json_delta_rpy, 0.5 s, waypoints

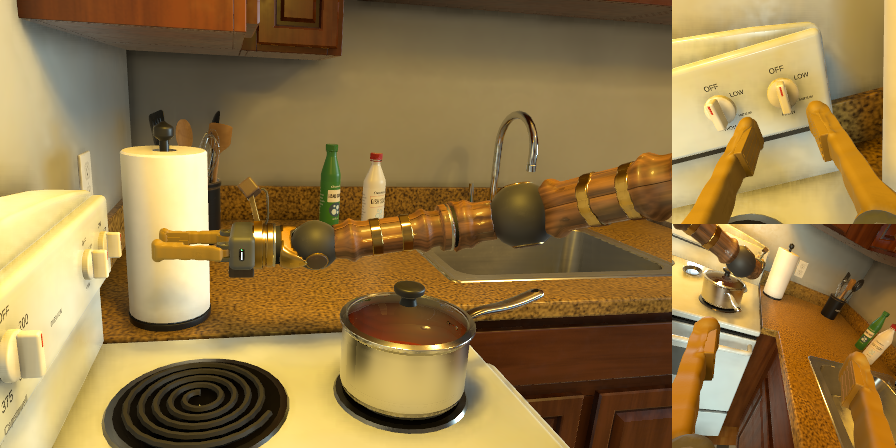R 335 -127 291, 18 98 -7, 98 -17 14, 100. L 362 852 180, 5 100 0, 100 -5 0, 39. Camera -371 763 407, 95 -20 -26, -19 -98 4

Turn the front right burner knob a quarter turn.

{"right": {"position": {"x": 0.6, "y": -0.2, "z": -0.2}, "rotation": {"roll": 0.1, "pitch": 0.0, "yaw": 0.0}}, "left": {"position": {"x": 0.2, "y": 4.3, "z": -2.8}, "rotation": {"roll": -0.1, "pitch": 0.1, "yaw": -0.5}}}
